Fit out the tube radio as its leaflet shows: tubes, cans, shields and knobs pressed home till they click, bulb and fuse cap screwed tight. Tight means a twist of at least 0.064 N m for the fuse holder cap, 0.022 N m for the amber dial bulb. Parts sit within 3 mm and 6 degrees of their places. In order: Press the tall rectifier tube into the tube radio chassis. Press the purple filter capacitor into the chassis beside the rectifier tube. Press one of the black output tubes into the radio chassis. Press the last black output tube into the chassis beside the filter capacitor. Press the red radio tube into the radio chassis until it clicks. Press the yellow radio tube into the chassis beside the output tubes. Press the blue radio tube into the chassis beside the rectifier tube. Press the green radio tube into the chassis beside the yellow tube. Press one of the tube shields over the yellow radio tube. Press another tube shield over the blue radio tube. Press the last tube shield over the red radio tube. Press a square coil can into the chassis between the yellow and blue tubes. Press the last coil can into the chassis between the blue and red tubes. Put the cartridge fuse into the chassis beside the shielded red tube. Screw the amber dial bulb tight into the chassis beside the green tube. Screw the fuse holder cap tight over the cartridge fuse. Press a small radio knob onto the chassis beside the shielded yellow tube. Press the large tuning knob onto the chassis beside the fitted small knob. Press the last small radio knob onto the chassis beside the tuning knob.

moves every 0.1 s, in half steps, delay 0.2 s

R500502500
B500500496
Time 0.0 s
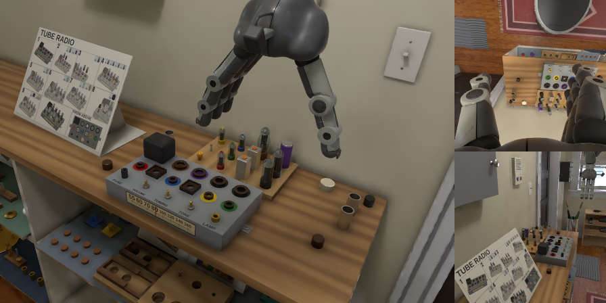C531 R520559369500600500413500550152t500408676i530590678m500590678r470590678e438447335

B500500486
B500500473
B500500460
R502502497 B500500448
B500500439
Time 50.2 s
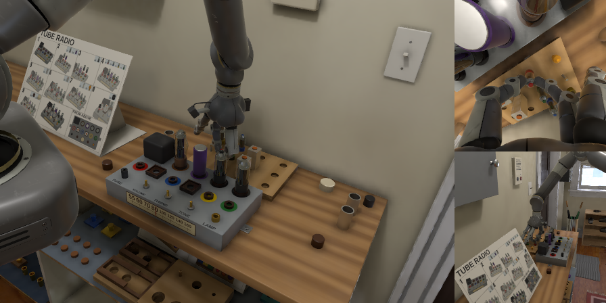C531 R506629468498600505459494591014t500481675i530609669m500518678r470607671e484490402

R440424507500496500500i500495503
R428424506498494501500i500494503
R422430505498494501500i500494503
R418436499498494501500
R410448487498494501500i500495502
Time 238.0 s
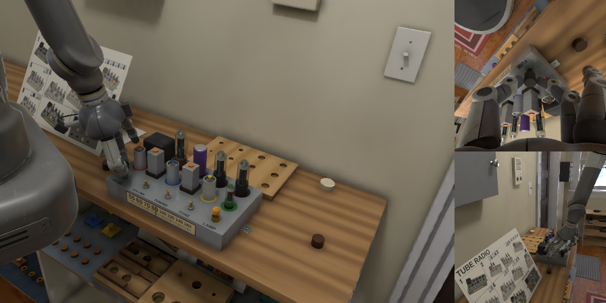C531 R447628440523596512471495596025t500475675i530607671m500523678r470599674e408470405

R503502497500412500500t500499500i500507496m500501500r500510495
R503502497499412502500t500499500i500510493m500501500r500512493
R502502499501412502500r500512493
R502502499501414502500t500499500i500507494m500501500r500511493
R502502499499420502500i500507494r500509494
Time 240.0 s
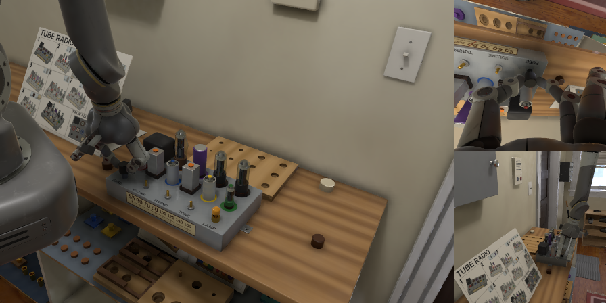C531 R447628439510597523420494560019t500478674i530611668m500520677r470611668e429467405

R499502502499592498500t500507498i500494504m500486495
R499502504499590498500i500498501r500503498
R499502502501560498500t500506498i500498501m500487496
R500502500501522498500m500488496
Rt500506498i500498501m500489497
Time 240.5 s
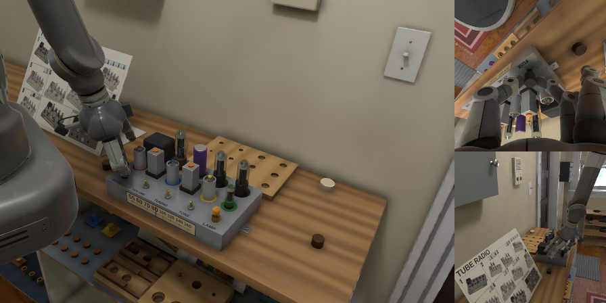C531 R446628440524597510481494598020t500477675i530604673m500520677r470605672e407471405

R502502501t500505498i500498501m500490497
Rt500504499m500492498
R502502501500500500500t500502500i500499500m500497499r500501499
R502502499t500500499i500501499m500501500r500501500
R502502499500494500500t500499500m500502500r500501500
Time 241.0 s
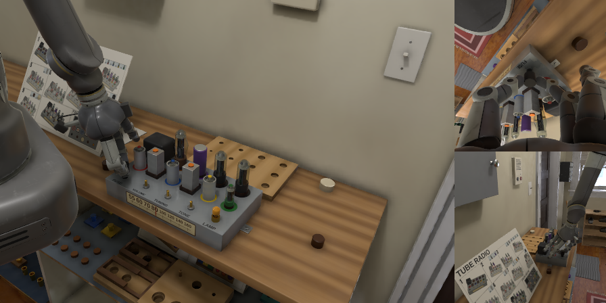C531 R446628440524596510481495598021t500476675i530601674m500521678r470604673e406471405

R502504499500482500500t500498500m500502500
R502504499500456500500t500498500i500501500
R503502497500428500500i500502499m500501500r500501499
R503500497500414500500r500502499
R503502497499410502500
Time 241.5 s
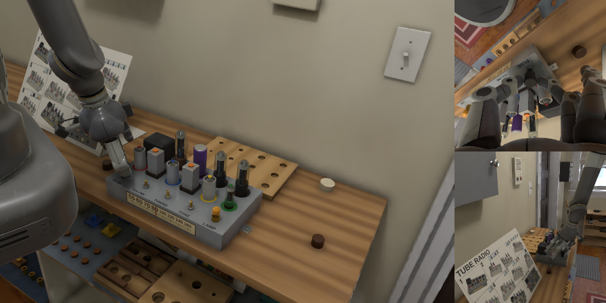C531 R447628439520596517450495587026t500474675i530604672m500524678r470604673e414469405

R502502499499410502500
R502502499501412502500
R502502499501418502500
R504502499501426502500t500499500i500510494m500501500r500508494
R504502501500440500500i500515490r500515489e574492478
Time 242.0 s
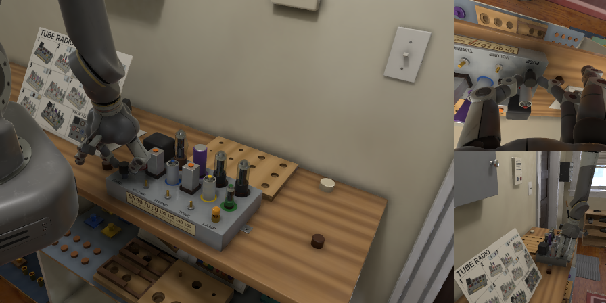C531 R447628439501597526402495521027t500474675i530605672m500524678r470605672e437466404

R502502501500468500500i500514490r500514490
Rm500501500
Ri500505496
Ri500505496r500506495
Ri500506494r500506494
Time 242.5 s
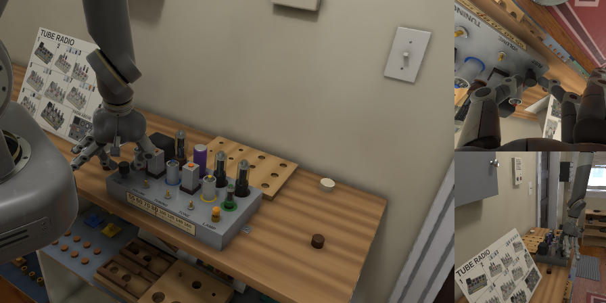C531 R447628439494596525400495493029t500473675i530620662m500525678r470619662e447466402

R499504498500498500500t500505499i500503497m500490497r500504496
R499504498500508500500t500500501i500503497m500498500r500503497
R498502499499536502500t500504499i500503497m500492498r500503497
R498502499500558500500t500514495i500501499m500478491r500501499
R498502501501570498500t500524490i500497503m500464482r500497503
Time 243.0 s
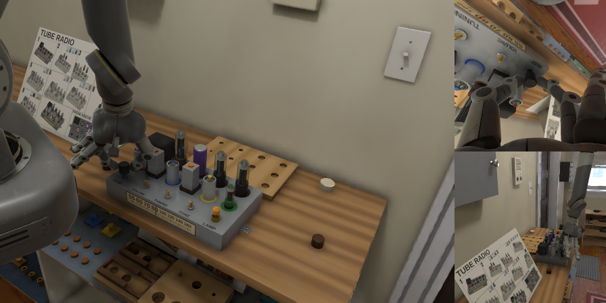C531 R447628439496597526400494505025t500475675i530620661m500523678r470620661e444466403

R498502501501584498500t500518493i500492506m500471487r500492506
R498502501500592500500t500514495i500492506m500476490r500492506
R498502501500592500500t500512496i500493505m500478492r500493505
R499502502499592498500i500492505m500479492r500493505
R499502504499592498500t500511496m500480492
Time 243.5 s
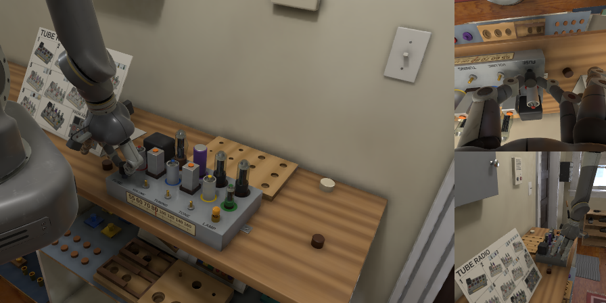C531 R447628439517597519441494581020t500478674i530611668m500521677r470611668e421468405

R499502504501574498500t500510497i500494503m500481493
R501502502501536498500t500509497i500494503m500482493r500500499
Ri500494503m500483494r500501499
Rt500509497i500494503m500484494r500501499
R502502501500498500500t500508497i500494503m500485495r500495503
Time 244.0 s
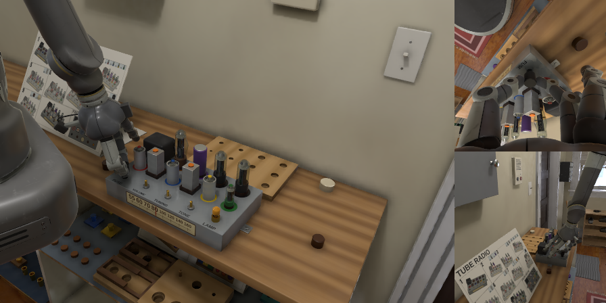C531 R446628440524596510481495598020t500477675i530602673m500520677r470606671e406471406

Ri500495502m500486495
Ri500496502
Rt500504499i500499500m500492498r500500499
R502502499500500500500t500501500i500502499m500499500r500504498
R502502499500496500500t500499500i500503499m500501500
R502502499500486500500t500498500m500502500
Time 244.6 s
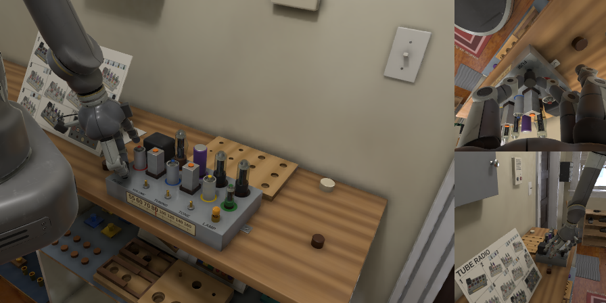C531 R446628440524597510481494598022t500476675i530596676m500521678r470605672e406471406

R502504499500466500500
R503504497500438500500
R503502497500418500500
R503502497500412500500
R503502497499410502500
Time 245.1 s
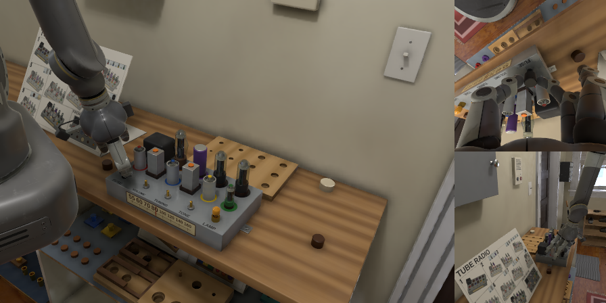C531 R447628439518596519442495581026t500475675i530598675m500523678r470606671e416468405

R502502499499410502500
R504502499501414502500
R503502497501422502500
R502502499499430502500
R502502501500456500500
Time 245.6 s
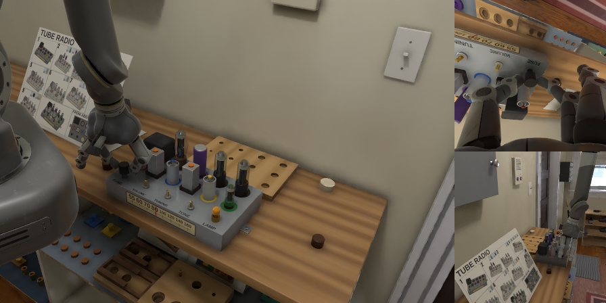C531 R447628439499596526401495513026t500474675i530598675m500523678r470606671e440466403

Ri500505497r500503498
Rm500500499
Rr500503498
Rt500502501i500523484m500498501r500517487
R500502500499498502500t500504499i500520486m500493498r500514488
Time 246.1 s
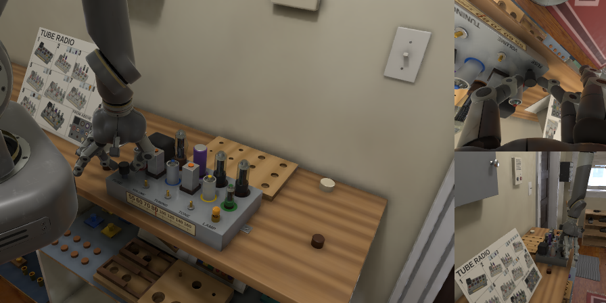C531 R447628439494596525400495493026t500474675i530603673m500524677r470609670e447466402

Rt500513495i500511492m500478492r500509493
R501504498500524500500t500519492i500495504m500471487r500498502
R498504499500552500500t500512496i500492506m500480492r500493505
R496502499501566498500i500492506m500478492r500492506
R496502499501578498500t500512496i500492505r500493505
